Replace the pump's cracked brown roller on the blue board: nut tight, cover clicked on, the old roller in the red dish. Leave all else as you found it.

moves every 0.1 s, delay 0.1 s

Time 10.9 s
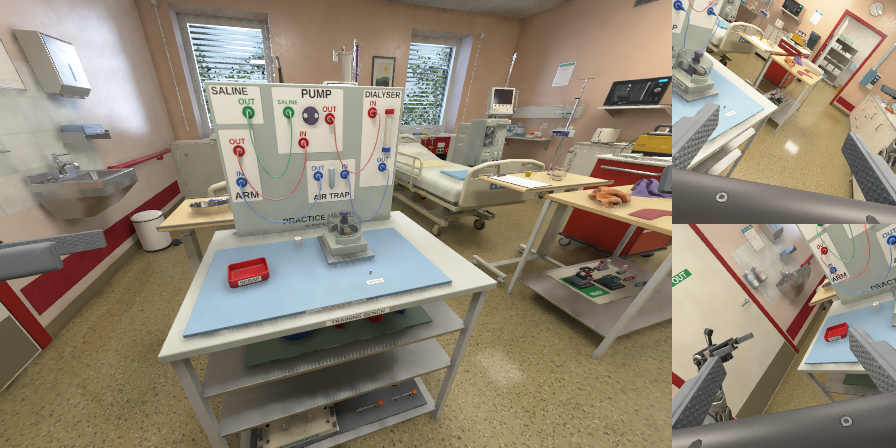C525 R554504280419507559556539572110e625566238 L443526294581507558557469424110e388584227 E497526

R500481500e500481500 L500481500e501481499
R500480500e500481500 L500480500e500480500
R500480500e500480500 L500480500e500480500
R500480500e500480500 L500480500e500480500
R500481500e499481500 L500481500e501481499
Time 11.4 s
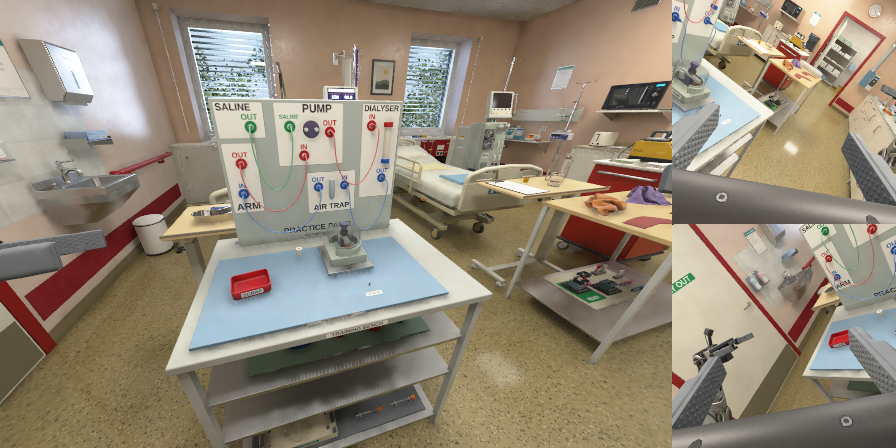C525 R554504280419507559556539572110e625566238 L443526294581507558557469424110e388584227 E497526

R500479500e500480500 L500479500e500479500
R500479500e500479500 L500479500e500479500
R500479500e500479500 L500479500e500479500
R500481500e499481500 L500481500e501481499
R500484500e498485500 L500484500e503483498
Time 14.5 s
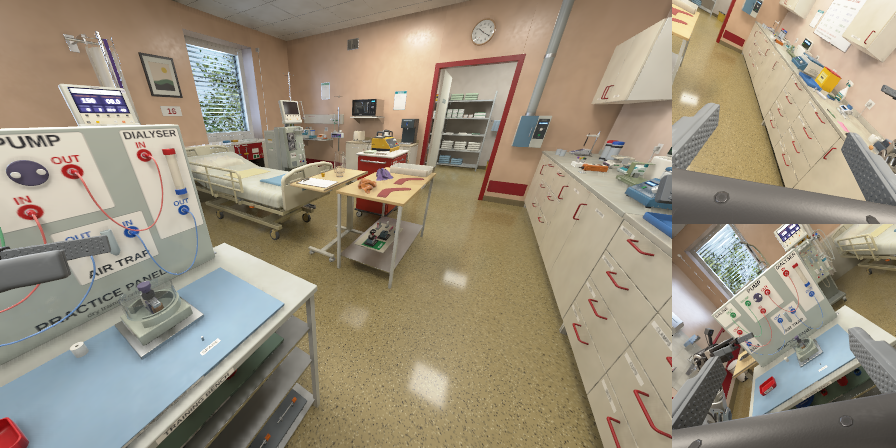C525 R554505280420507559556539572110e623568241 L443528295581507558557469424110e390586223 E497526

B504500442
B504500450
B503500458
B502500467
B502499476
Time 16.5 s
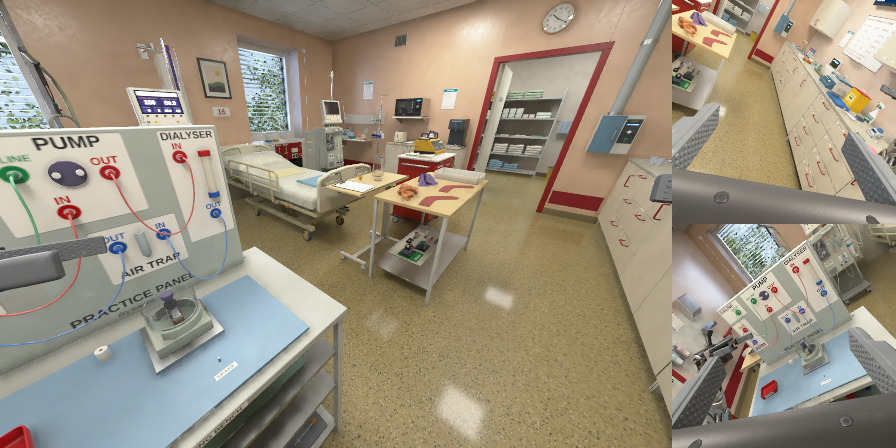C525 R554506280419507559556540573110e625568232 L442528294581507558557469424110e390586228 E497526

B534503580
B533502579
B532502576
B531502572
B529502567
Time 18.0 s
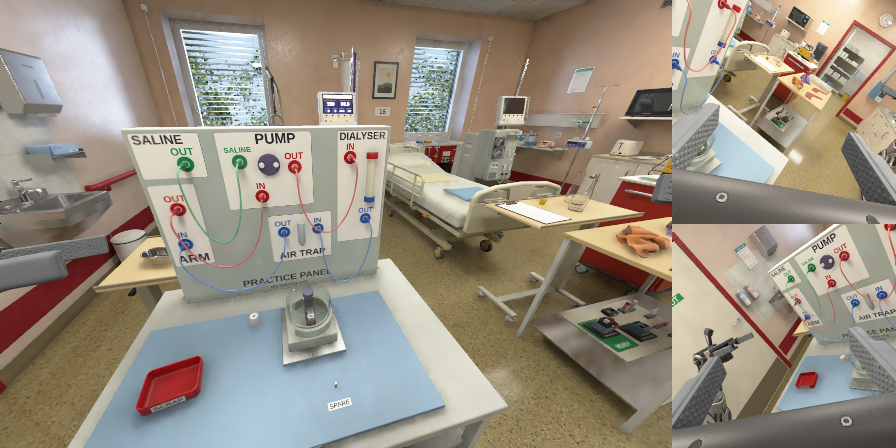C525 R554506280419507559556539572110e624568238 L443528294581507558557469424110e390586226 E497526

hold
hold
E503509
E513532
E524561
E532581
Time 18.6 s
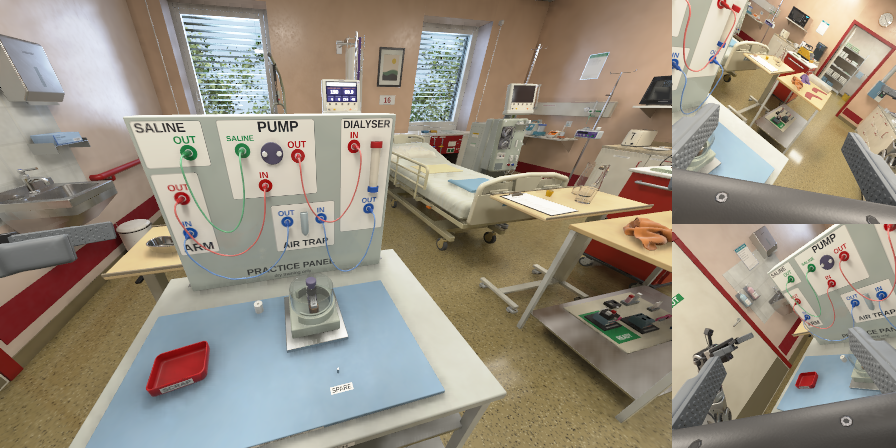C529 R555504279421507561558540571110e624567235 L445526296583507556555469422110e390584230 E499530

E532579
E522555
hold
hold
hold
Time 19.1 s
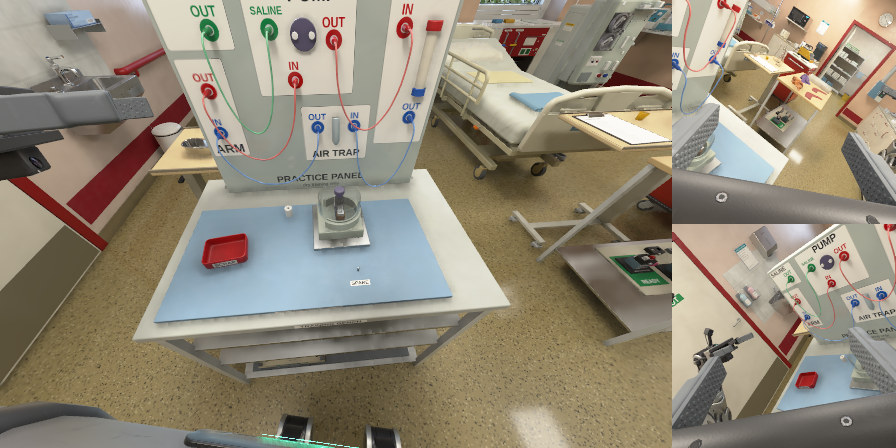C547 R562497275429507571567540563110e624560223 L454519306589507545545469416110e391577247 E506548

hold
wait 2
R510500504498500505460 L506504508497501500460
R520501509495500511460 L512508517494501501460
R527504520492500516471 L520512525490502503460
R527507530491500517500 L525516530488502504464
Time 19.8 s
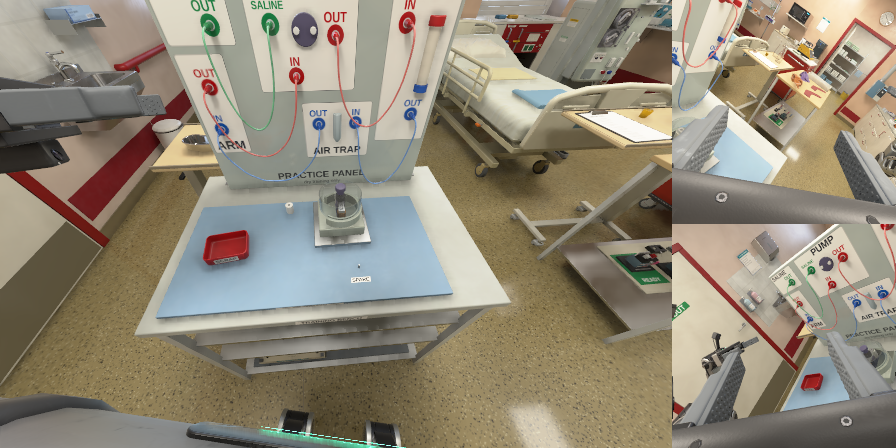C548 R566497277429504570564547561070e623563222 L457521310590509543544465417080e389575249 E506548

R520511539490499515500 L527521533487501506500
R511515544489499513500 L527524534487500507500e493471532
R501519549489498510500 L527529535487498510500e508487542
R492522553489497508500 L527534535487496513500e517493546
R483524552489497505500 L523539535488494516500
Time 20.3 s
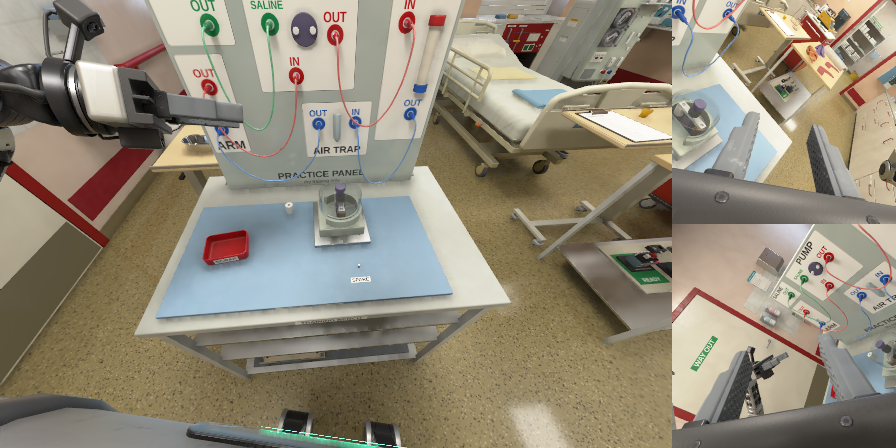C548 R574504298427498568546573551060e622565221 L471533328588530537548452426044e384560265 E506548

R475524548489497502500e519456510 L517542534489492519500
R475521538491497500500e518450508 L509536528492492517500
R481516526494498499500e512458508 L501525520496493512500
R485511517496499498500e506471511 L497518514498494509500
R487509515497499498500e503484514 L497516513498495509500
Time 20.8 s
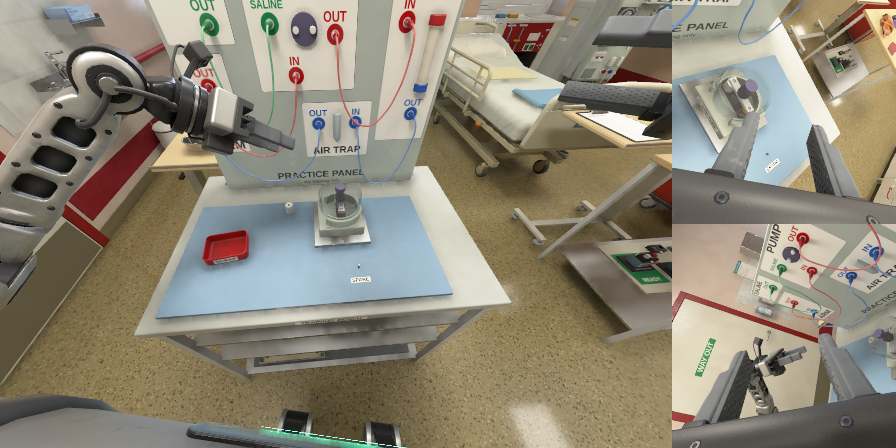C548 R563516321423507563540583540060e630544226 L478552344570559540569457442044e393558282 E506548

R488509515497499499500e499499520 L497516514498495509500
R485512518496499499500e495514529 L494519516498494510500
R472519525494497496500e488523547 L484527523499489515500
R459526532493496493500e481522559 L473533530500486520500
R453530533492496491500 L467532531500485520500
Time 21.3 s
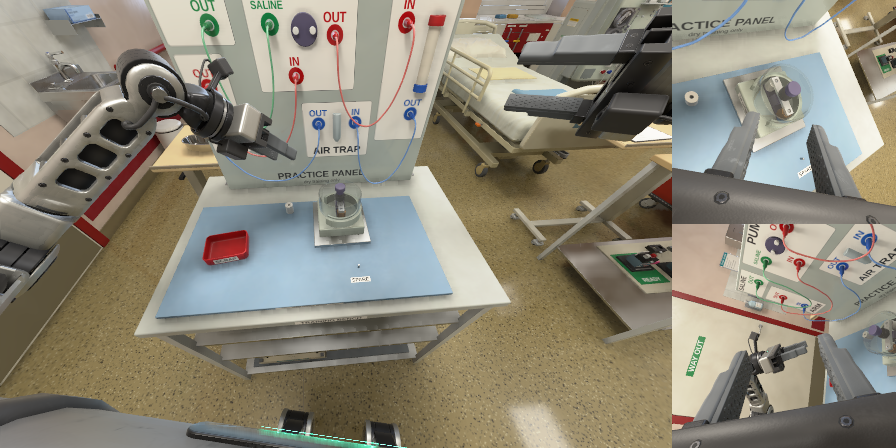C548 R553523331421515560542584535060e628546241 L474563353551573545584471453044e397557287 E506548

R452532530493496489500 L465526526501486518500
R452532527494496487500 L470517519502489514500
R452534525495496485500 L478510513502493509500
R453537523496496483500 L489505507501496505500
R454539521498497480500
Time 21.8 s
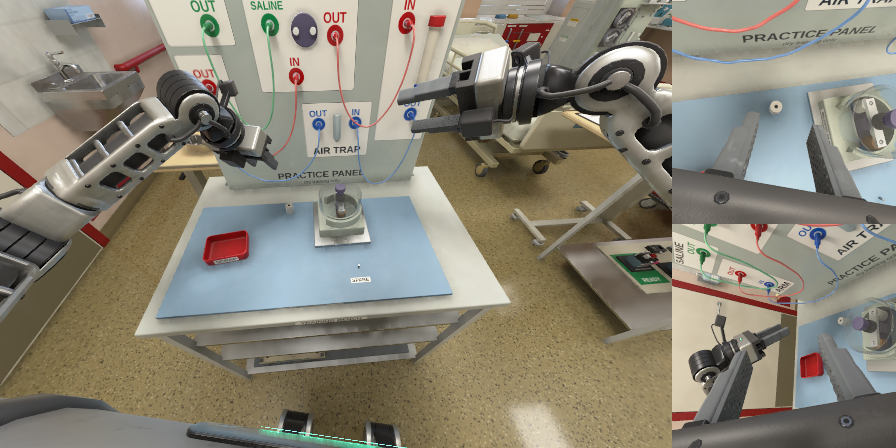C548 R527540347423539550557576529060e612551271 L458575365517582554596499473044e399556289 E506548

R456541520499497477500 L500500500500500500500
R460542521501497475500
R467541522504498472500
R475539522506499471500
R484535521507499472500
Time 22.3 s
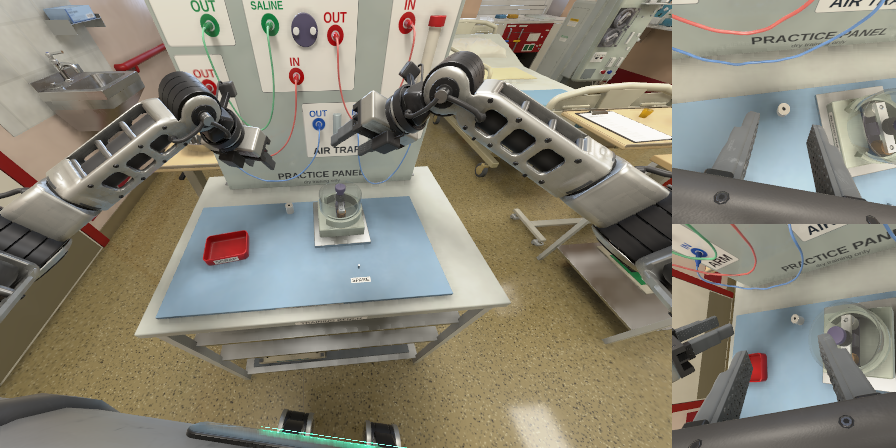C548 R504562358444569547583544534060e590546291 L457576366514583555597500474044e400556290 E506548

R491529520508499474500
R496521516507499480500
R498513511505500486500
R500507505503500493500
R499502501501500498500
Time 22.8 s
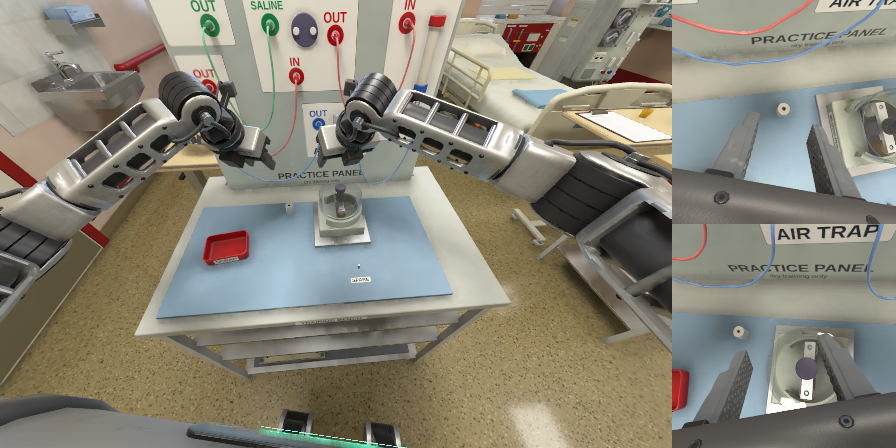C548 R499576368476579556593502538060e573541298 L457576366515583555597500474044e400556290 E506548

hold
R500500500
R501502500500500500492
R503510499
R505519498
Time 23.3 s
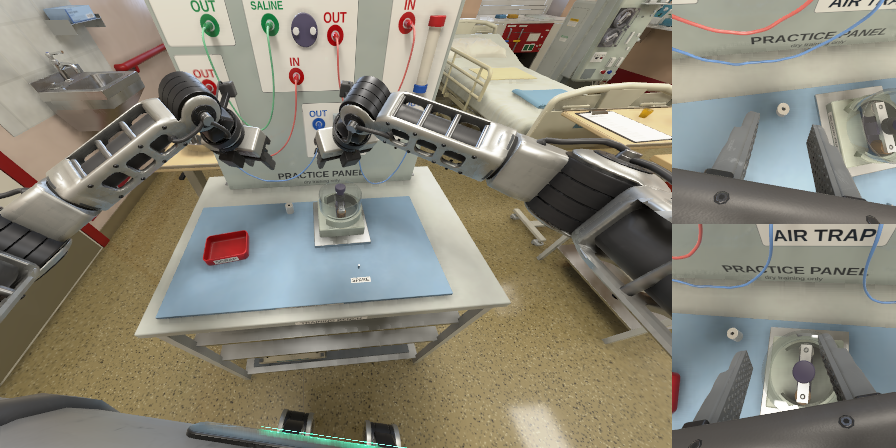C548 R499576368477579557593500538052e572541299 L457576366515583555597500474044e400556290 E506548

R507526498
R507530498
R505529498
R504525499
R502520499
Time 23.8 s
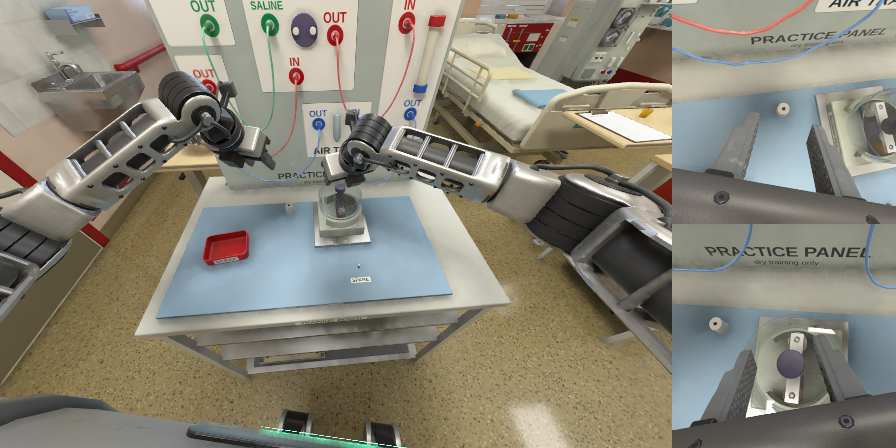C548 R502590367477579557593500538052e575548296 L457576366515583555597500474044e400556290 E506548

R500515500
R500508500
R500502500
hold
hold
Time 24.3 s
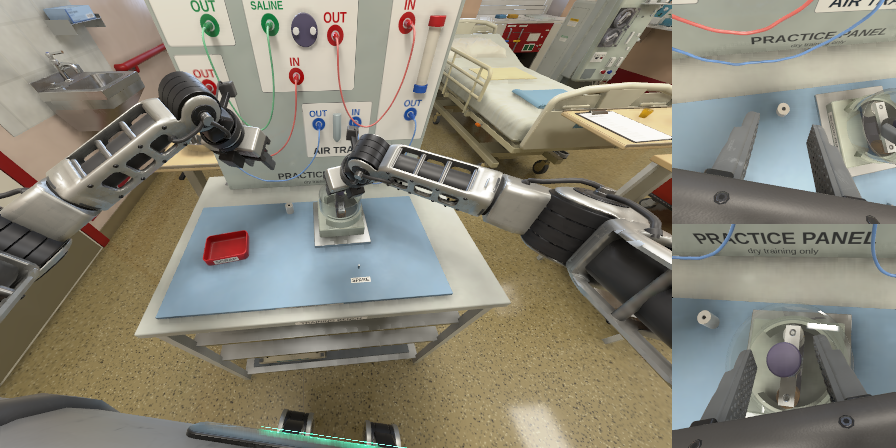C548 R502596367477579557593500538052e575551295 L457576366515583555597500474044e400556290 E506548

R500500500500500500460
R500500500500500500460
R500500500500500500460
R500500500500500500490
R500499500500500500490
R500495500500500500490
R500489500
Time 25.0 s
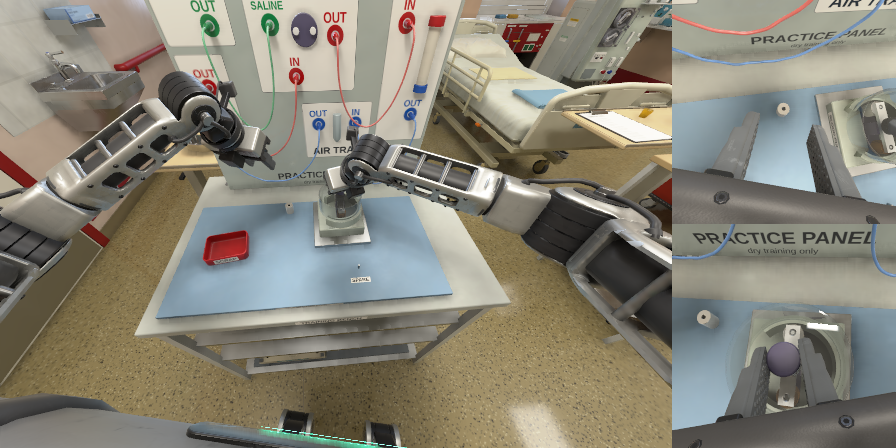C548 R503596367477579557593500538026e575551295 L457576366515583555597500474044e400556290 E506548

R500480500
R500469500501500501500
R500470498
R500466501
R502462499 L500500500
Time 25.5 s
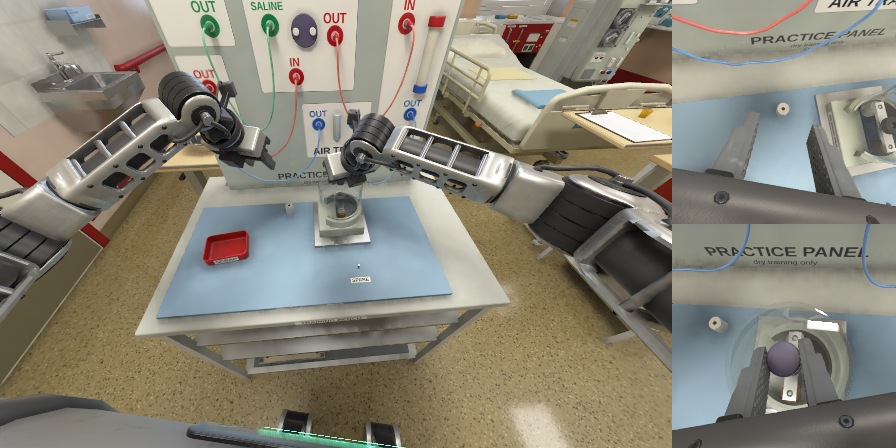C548 R503586367477579557593500538026e576547297 L457575366515582555597500474044e400556290 E506548

R507463497 L502500499499501501500
R518481494500501500500 L509503500498506502500
R530501492500502500500 L518507500496512505500
R540521489499503500500 L527511500494518508500
R547531486500504500500e539513479 L534514500492523510500
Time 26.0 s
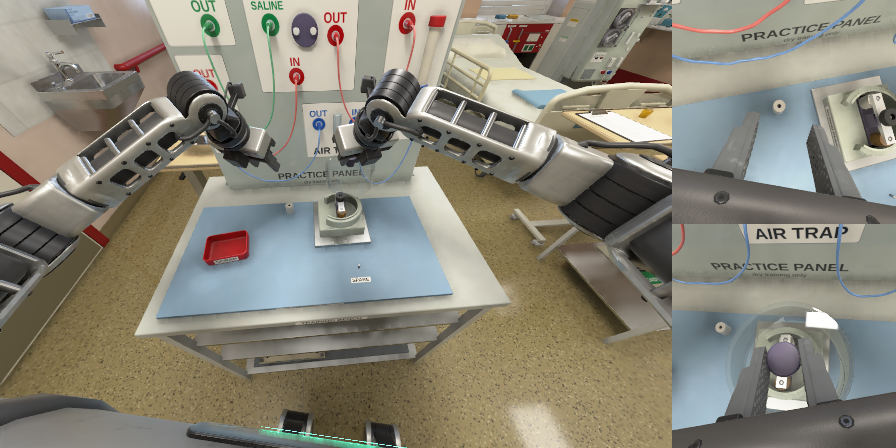C548 R510574365478579557593500536026e583541295 L461577366516585550594503465044e402555292 E506548

R549537485500504500500 L536515500491525510500
R549536485500503500500 L537515500491526510500
R547536485500503500500 L537515500491526511500
R544537486500503500500 L536515499491526511500
R535538490499503500500 L536515499491526511500
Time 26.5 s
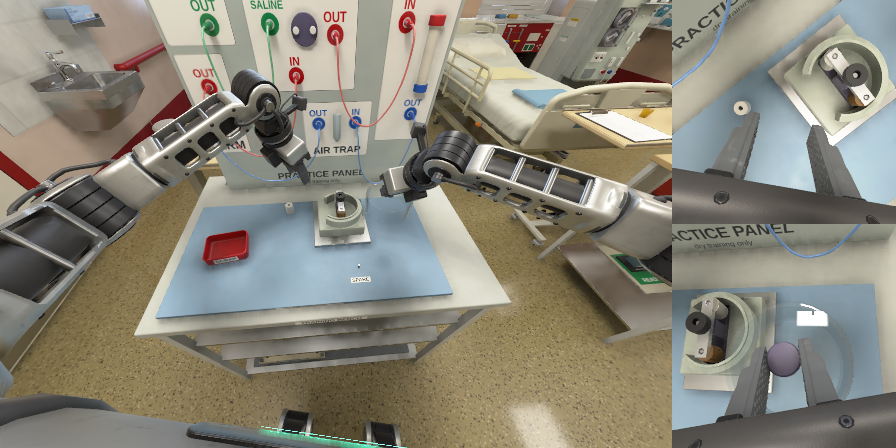C548 R536592357482579558595500530026e604549281 L480585366517595527567509426044e420553304 E506548

R523538493 L535515500491526511500
R512536497500501500500 L534514500491526511500
R504531499e498510496 L531513500492524510500
R500520500 L525510501494519508500
R499511500 L517507501495513505500
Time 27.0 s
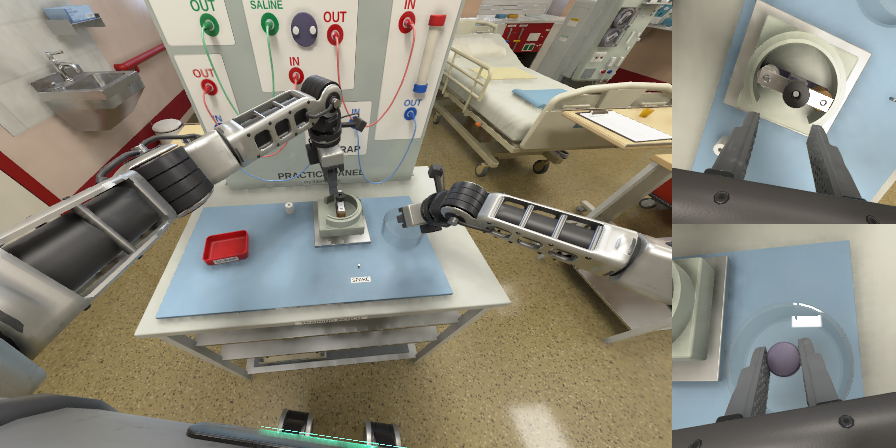C548 R547612354483580558596501527026e608556273 L499593366504600505523503403044e447546311 E506548

R500505499 L508504500498507502500
hold
L499500501
hold
hold
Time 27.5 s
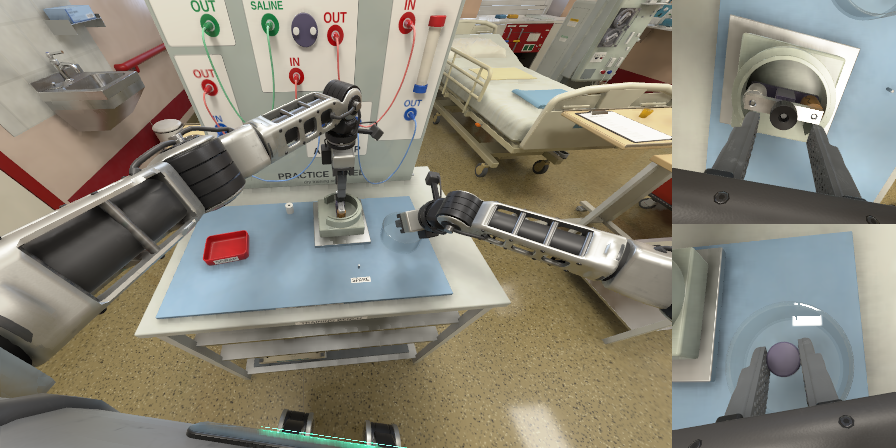C548 R547615354483579559596500527026e608557273 L504595366500600500510500401044e457543311 E506548

R500501500500500500512
hold
hold
hold
R500498500
R499493500
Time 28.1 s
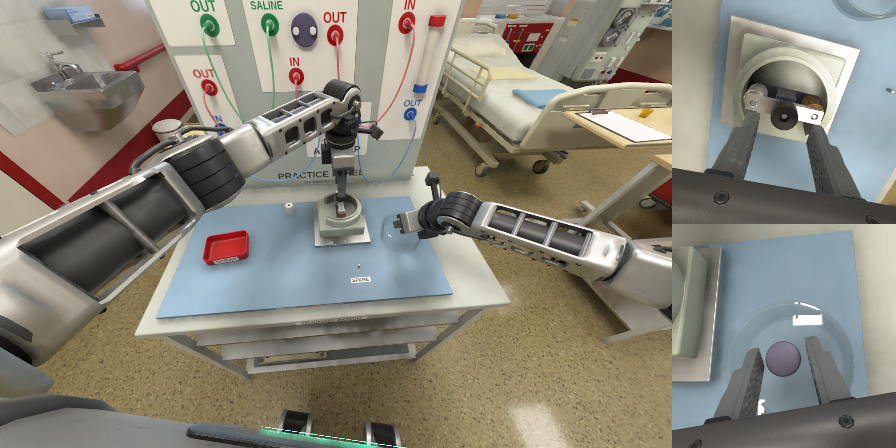C548 R547615354483579559596500527038e608557273 L504595366500600500510500401044e457543311 E506548

R499486499500501500500 L500501500
R498478495500503500500 L500506500
R497471490500506500500 L500511500
R495466486500508500500 L501515500
R493466483499509500500 L501516500
